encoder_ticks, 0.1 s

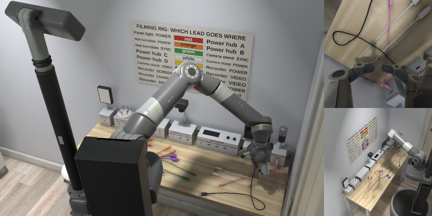R joints 24 70 -50 91 -96 -58 71, 386 -513 82, 4 -5 -100, 91 41 2, 16, tips 0 -21 158, 30 125 157, 0 18 160, -30 125 157. Torso joints 857. Base. Camera -809 -318 1312, 79 17 -59, 16 -99 -6
2320,2849,1485,3080,960,1386,2852,16,0,-21,158,30,125,157,0,18,160,-30,125,157,857,0,0,2048

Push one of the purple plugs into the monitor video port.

2322,2854,1482,3112,986,1417,2988,16,0,-21,158,30,124,157,0,19,160,-30,125,157,857,0,0,2048
